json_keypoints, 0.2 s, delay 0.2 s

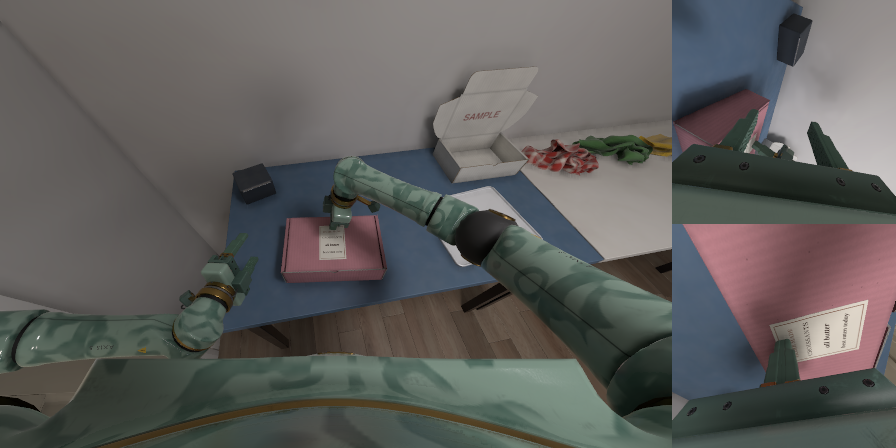R 495 8 95, 0 20 -98, -100 -2 -1, 0. L 376 219 161, 95 -15 -29, 31 10 95, 70. Base. Head 0 55. Camera 110 0 653, 57 0 -82, 0 -100 0
{"right": {"points": [494.5, -16.1, 212.9, 504.6, 8.7, 95.5, 484.6, 8.3, 95.4]}, "left": {"points": [262.5, 236.6, 195.7, 389.7, 223.6, 203.3, 362.2, 214.6, 118.4]}, "base": [0.0, 0.0, 0.000], "head": [0.000, 0.960]}

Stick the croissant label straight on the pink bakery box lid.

{"right": {"points": [475.2, -17.1, 219.9, 485.4, 7.5, 102.4, 465.1, 7.1, 102.3]}, "left": {"points": [268.2, 253.9, 201.4, 395.8, 244.7, 207.3, 367.5, 234.5, 122.9]}, "head": [-0.002, 0.961]}
